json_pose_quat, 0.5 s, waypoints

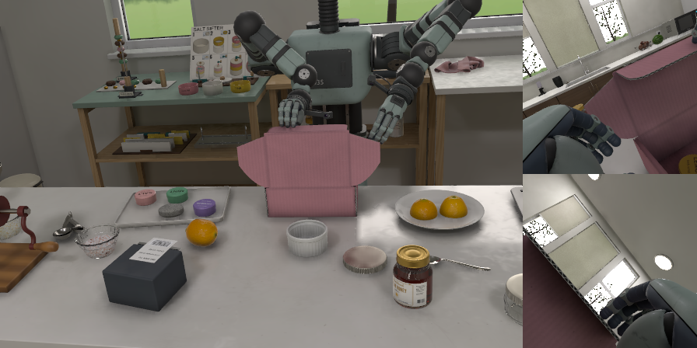R 651 -47 203, 85 -1 -52, 52 -1 85, 33, tips 13 16 104, 18 62 106, 4 62 104, -10 63 103. L 595 143 161, 28 -49 -82, -95 -4 -30, 30, tips 13 -18 104, 18 -60 106, 3 -60 105, -11 -61 102. Base. Camera 1956 163 655, -90 -21 -39, -18 98 -10
{"right": {"position": [0.651, -0.047, 0.203], "rotation": [0.346, 0.623, 0.612, 0.344], "gripper": 0.033, "thumb": [0.013, 0.016, 0.104], "index": [0.018, 0.062, 0.106], "middle": [0.004, 0.062, 0.104], "ring": [-0.010, 0.063, 0.103]}, "left": {"position": [0.595, 0.143, 0.161], "rotation": [0.072, 0.661, -0.690, 0.287], "gripper": 0.030, "thumb": [0.013, -0.018, 0.104], "index": [0.018, -0.060, 0.106], "middle": [0.003, -0.060, 0.105], "ring": [-0.011, -0.061, 0.102]}, "base": [0.000, 0.000, 0.000]}

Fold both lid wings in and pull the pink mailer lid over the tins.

{"right": {"position": [0.615, -0.099, 0.239], "rotation": [0.197, 0.679, 0.604, 0.368], "gripper": 0.034, "thumb": [0.012, 0.016, 0.104], "middle": [0.004, 0.063, 0.105]}, "left": {"position": [0.662, 0.165, 0.204], "rotation": [0.193, 0.713, -0.573, 0.355], "thumb": [0.012, -0.017, 0.105]}}
